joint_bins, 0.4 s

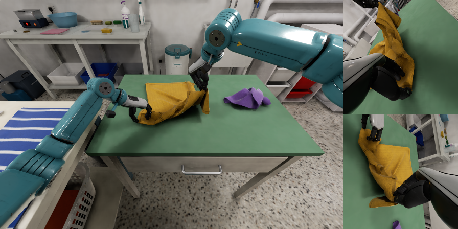R joints 110 24 -90 79 -103 77 -170, 623 -123 985, 0 -37 -93, 75 62 -25, 0, tips 14 41 124, 22 50 126, 4 47 125. L joints 57 23 -32 83 61 -80 -32, 592 138 836, 1 0 -100, -47 88 -1, 33, tips 16 -23 124, 21 -71 125, 4 -70 125. Torso joints 227. Base. Head 0 46. Camera 183 0 1282, 70 0 -72, 0 -100 0

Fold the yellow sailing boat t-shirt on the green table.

128 128 128 127 128 128 128 0 128 128 128 128 128 128 128 128 128 129 125 126 123 126 130 126 55 128 124 128 128 133 128 128 133 128 128 128 128 128 128 128
